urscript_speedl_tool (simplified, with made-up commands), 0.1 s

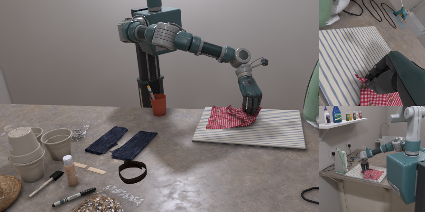R 330 601 1214, -1 100 0, 20 0 -98, 0, tips 15 36 126, 22 49 125, 4 48 126, -13 47 121, -28 49 109. Camera 1558, -4 41 91, 100 10 0

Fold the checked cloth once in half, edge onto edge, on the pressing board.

speedl(in_tool([0.000, 0.000, 0.000, 0.00, 0.00, 0.00]), a=5)
rq_move(255)
set_thumb([0.000, 0.000, 0.000])
set_index([0.000, 0.000, 0.000])
set_middle([0.000, 0.000, 0.000])
set_ring([0.000, 0.000, 0.000])
set_little([0.000, 0.000, 0.000])
